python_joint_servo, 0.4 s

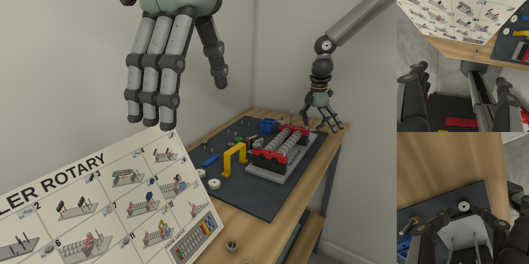R joints 75 79 -120 95 -45 -7 -55, 354 -525 50, 1 -1 -100, -93 36 -1, 34, tips 0 -26 145, 23 102 129, 0 25 147, -23 102 129. L joints 137 53 -126 134 -74 22 -105, 397 257 393, 0 0 -100, 0 -100 0, 126, tips 0 76 145, 23 -74 147, 0 -74 147, -23 -74 147. Torso joints 935. Base. Camera 227 489 473, 52 -74 -43, -83 -55 -6
right.servo_j([1.312, 1.378, -2.100, 1.660, -0.787, -0.125, -0.955])
right.gripper.move(0.034)
right.move_thumb(0.000, -0.026, 0.145)
right.move_index(0.023, 0.102, 0.129)
right.move_middle(0.000, 0.025, 0.147)
right.move_ring(-0.023, 0.102, 0.129)
left.servo_j([2.395, 0.926, -2.192, 2.333, -1.296, 0.379, -1.831])
left.gripper.move(0.126)
left.move_thumb(0.000, 0.076, 0.145)
left.move_index(0.023, -0.074, 0.147)
left.move_middle(0.000, -0.074, 0.147)
left.move_ring(-0.023, -0.074, 0.147)
torso.move(0.935)
base.move(0.000, 0.000, 0.000)

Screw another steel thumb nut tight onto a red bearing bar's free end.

right.servo_j([1.268, 1.338, -2.109, 1.610, -0.738, -0.094, -0.970])
right.gripper.move(0.033)
right.move_thumb(0.000, -0.025, 0.145)
